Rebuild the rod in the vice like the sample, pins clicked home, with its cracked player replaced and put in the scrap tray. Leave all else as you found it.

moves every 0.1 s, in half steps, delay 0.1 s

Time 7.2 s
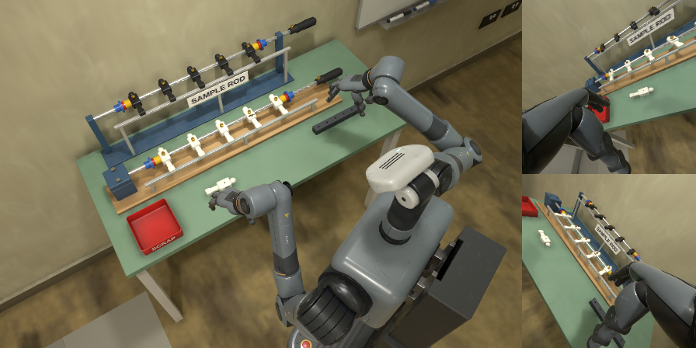C558 R558775480499600501421499562096t517487622i529606624m506607625r482607621e641781431 L469789392500600499579499438096t517513622i529394623m506393625r482393621e510810327

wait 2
Rr501490501
Rr504458495
Rr505437468
Rr504448448
Rr501476453
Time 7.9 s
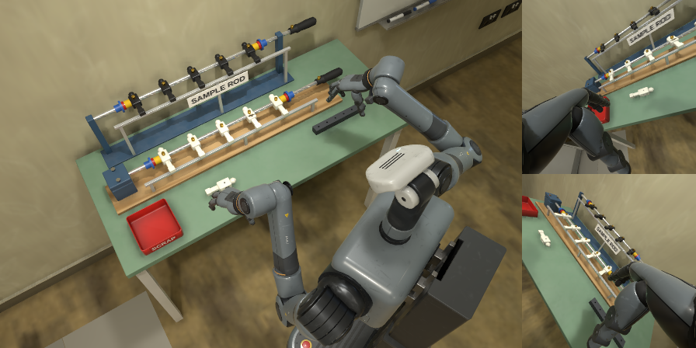C558 R558775480499600501421499562096t517487622i529606624m506607625r486565615e641781431 L469789392500600499579499438096t517513622i529394623m506393625r482393621e510810327

Rr500496476
Rr500500492
hold
R500496500 L500496500
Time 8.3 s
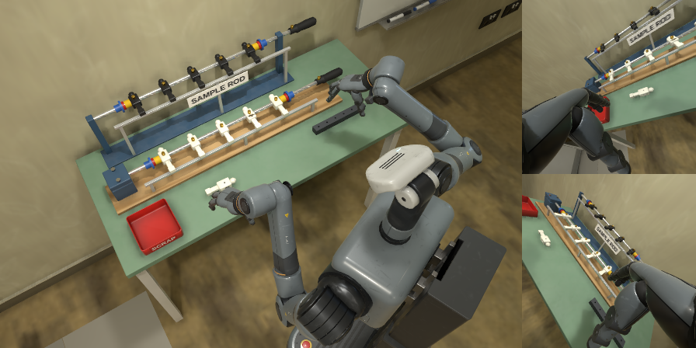C558 R558775480499600501421499562096t517487622i529606624m506607625r487540568e641781431 L469789392500600499579499438096t517513622i529394623m506393625r482393621e510810327

R500486500e500486500 L500486500e500486500
R500470500e500470498 L500472500e502470498
R500458498e500458500 L500458500e500458500
R500450498e499454504 L500448498e497454506
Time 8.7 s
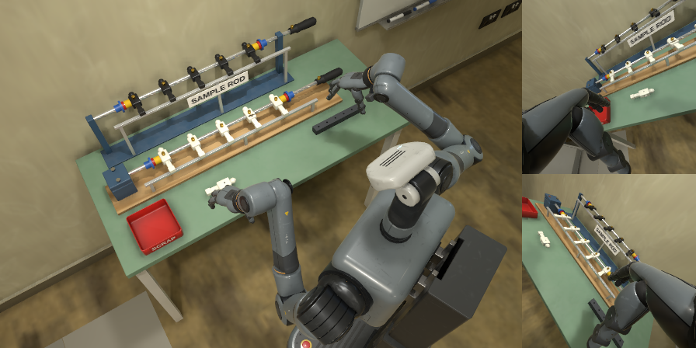C558 R558771480499600501421499562096t517487622i529606624m506607625r487540567e641778431 L469786392500600499579499438096t517513622i529394623m506393625r482393621e510807327

R500446500e499454506 L500446498e495454509
R500454500e498456502 L500454500e499458504
R500460500e500460500 L500460500e500460500
R500462500e500460498 L500462500e500460498
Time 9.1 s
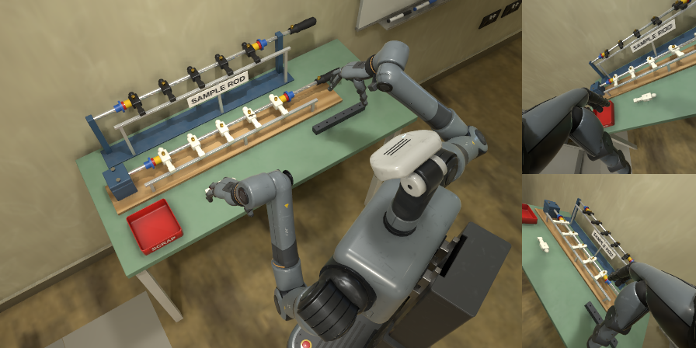C558 R558760480499600501421499562096t517487622i529606624m506607625r487540567e640768432 L469775392500600499579499438096t517513622i529394623m506393625r482393621e509797328

R500460500e500460498 L500460500e500458498
R500458498e500458498 L500458500e502458498
R500456498e500456500 L500458500e502458500
R500458500e502458500 L500458500e500458500
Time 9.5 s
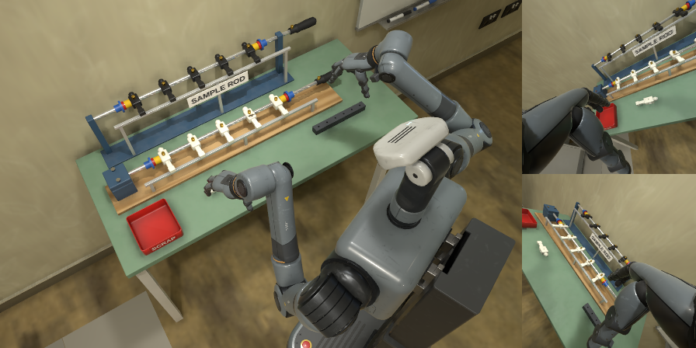C558 R558752480499600501421499562096t517487622i529606624m506607625r487540567e640760432 L469766392500600499579499438096t517513622i529394623m506393625r482393621e509788328

R500462500e502460498 L500460500e500460498
R500468500e501462494 L500466500e503462494
R500478500e503472494 L500480498e507472489
hold
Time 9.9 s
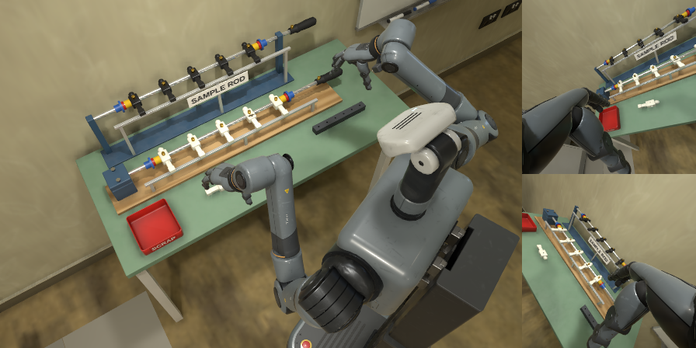C558 R558743480500600501421499562096t517487622i529606624m506607625r487540567e640751432 L469758392500600499579499438096t517513622i529394623m506393625r482393621e510779328

hold
R500500500
L500498502
hold
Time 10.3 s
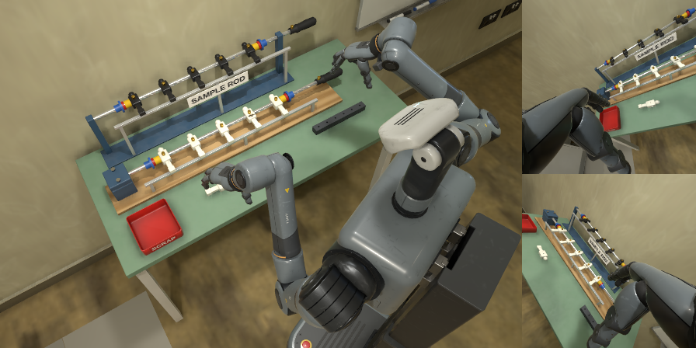C558 R558742480499600501421499562096t517487622i529606624m506607625r487540567e641749431 L469757392500600499579499438096t517513622i529394623m506393625r482393621e510778327

R496506502t500504501i500496501m500496500 L497498494
R485522510t500510502i499491501m500490500 L485498480e479502480
R470542520t500511502i499489501m500488500 L469500462e458502457
R453562530500498498500t500512501i499488500m500488500 L450502440e443500433
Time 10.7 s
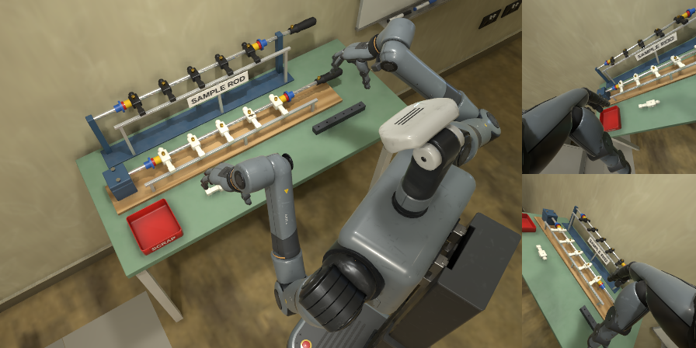C558 R557745481500600501421499562094t517491623i529601625m506603625r487540567e641749431 L468757391500600499579500438096t517513622i529394623m506393625r482393621e508778325

R444576535t500511500i499488500m500488500 L440502425e439496415
R442582538500498498500t500509500i499489500m500488500 L437500419e458496423
R446582537500498500500t500510500i499488500m500488500 L437498421e485498445
R449582539500498500500t500511500i499488500m500488500 L439498421e494498450
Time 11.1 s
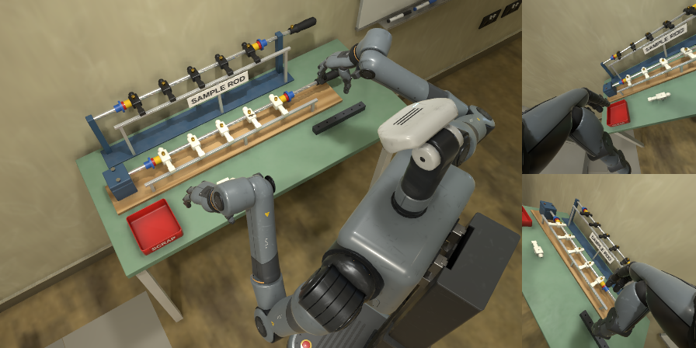C558 R546760488501600500421501561065t517505624i527586625m506587625r487540567e637749435 L456757376500600499579500438096t517513622i529394623m506393625r482393621e497777309

R452576536500498500500t500509500i499488500m500488500 L439498421e492496451
R461556527t500509500i499488500m500488500 L437500421e495496458
R474536515t500509500i499494500m500490500 L435500420
R487514506t500510500i499494500m500495500 L437500419
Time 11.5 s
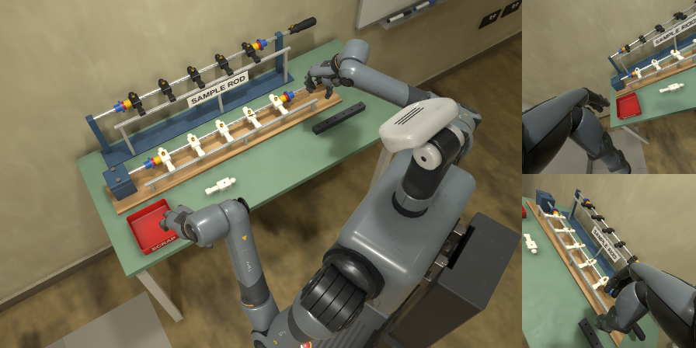C558 R536775496502600499420503560039t517516624i526571625m506572625r487540567e630751439 L443757359500600499579499438096t517513622i529394623m506393625r482393621e496777299

Rt500501499i500497499 L446500426
Rt501510497i499492498m500494498r500500498 L459498445
R502500500t500504500i500499500m500499500r500500499 L474498467
Rt500507499i500498500m500497499 L488498485
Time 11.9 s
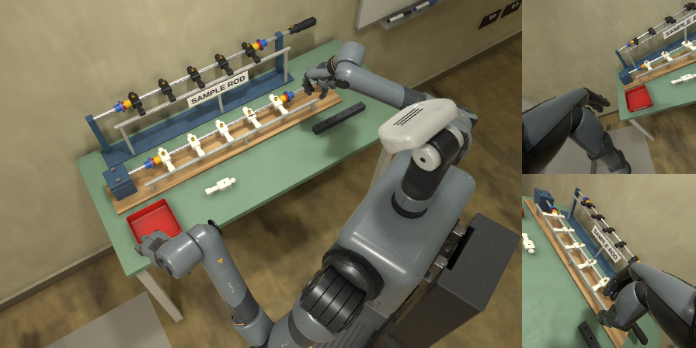C558 R534777497502600499420502560025t517524623i525565624m506566624r487540566e629752439 L431757343500600499579499438096t517513622i529394623m506393625r482393621e495776294

R500500500500498500500t501512497i500495499m500495498r500500498
R500500500t499498500i500501500m500501500r500500501 L500500500
Rt499496501i500503500m500503501
Ri500505501 B500500498
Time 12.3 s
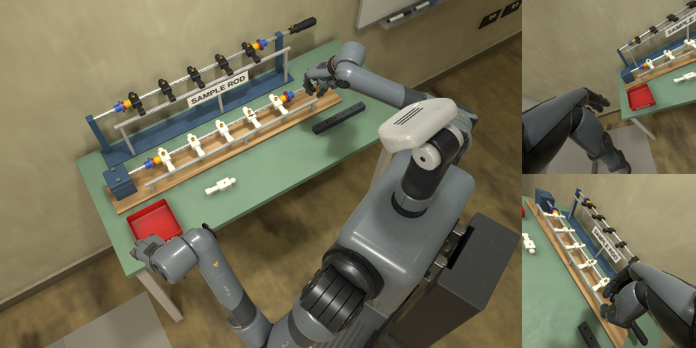C558 R534777497502600499419502559010t518535621i525561623m506561623r487540565e629752439 L429757342500600499579499438096t517513622i529394623m506393625r482393621e495776294

B500500491
B500500479
L500500502 B500500465
R504500501 L502498504 B500500454
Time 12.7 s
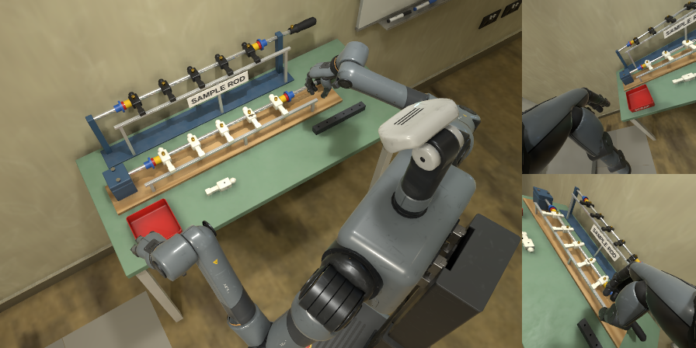C558 R538777498502600499421502561021t517528623i525565624m506566624r487540567e631752438 L429757345500600499577499437096t517513622i529394623m506393625r482393621e494776296

L502498504 B500500444
R504500501 L502498504 B500500437
R502500500500502500500 B500500429
R502500500 B500500425
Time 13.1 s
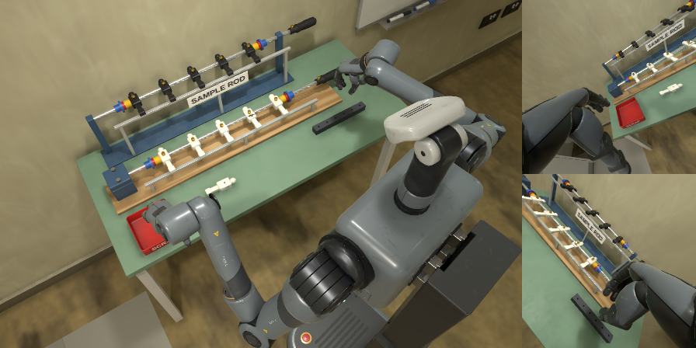C558 R565777501502600499432502573021t517528623i525565624m506566624r487540567e647752427 L433757368500600499566499425096t517513622i529394623m506393625r482393621e488776309

B500500422
B500500422
B500500423
B500500427
